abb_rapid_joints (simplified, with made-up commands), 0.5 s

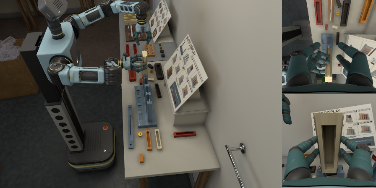R joints 91 13 -120 115 -6 -104 -145, 526 -11 317, 100 -1 0, -1 -99 -12, 51, tips 19 -34 130, 19 34 131, -19 34 131, -19 -34 131. L joints 104 24 -84 73 99 -104 -128, 533 107 394, 0 0 -100, 100 0 0, 42, tips 19 29 132, 19 -29 131, -19 -29 131, -19 29 131. Torso joints 784. Base. Camera 439 -1088 1180, 4 68 -73, 99 -9 -4
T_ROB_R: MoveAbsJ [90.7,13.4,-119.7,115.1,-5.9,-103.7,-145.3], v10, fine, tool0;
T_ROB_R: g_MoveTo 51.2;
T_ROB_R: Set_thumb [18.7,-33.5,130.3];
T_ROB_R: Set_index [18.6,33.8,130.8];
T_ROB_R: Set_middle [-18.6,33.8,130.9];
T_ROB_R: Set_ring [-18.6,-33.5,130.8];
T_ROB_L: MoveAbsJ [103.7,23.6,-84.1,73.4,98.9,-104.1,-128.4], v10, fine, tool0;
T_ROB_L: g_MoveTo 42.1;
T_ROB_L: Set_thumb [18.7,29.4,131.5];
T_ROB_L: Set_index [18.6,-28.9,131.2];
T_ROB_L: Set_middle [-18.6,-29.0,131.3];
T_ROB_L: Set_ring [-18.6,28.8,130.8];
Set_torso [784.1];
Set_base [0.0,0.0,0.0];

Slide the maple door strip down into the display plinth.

T_ROB_R: MoveAbsJ [90.1,12.2,-121.0,113.8,-5.9,-104.0,-146.6], v20, fine, tool0;
T_ROB_R: g_MoveTo 36.4;
T_ROB_R: Set_thumb [18.7,-9.4,124.3];
T_ROB_R: Set_index [18.6,-6.1,115.0];
T_ROB_R: Set_middle [-18.6,-7.0,114.0];
T_ROB_R: Set_ring [-18.6,6.3,115.2];
T_ROB_L: MoveAbsJ [103.7,23.7,-84.1,73.7,98.9,-104.1,-128.3], v10, fine, tool0;
T_ROB_L: Set_index [18.6,-29.1,131.2];
T_ROB_L: Set_middle [-18.6,-28.9,131.4];
T_ROB_L: Set_ring [-18.6,28.9,130.8];
Set_base [0.0,0.1,0.0];
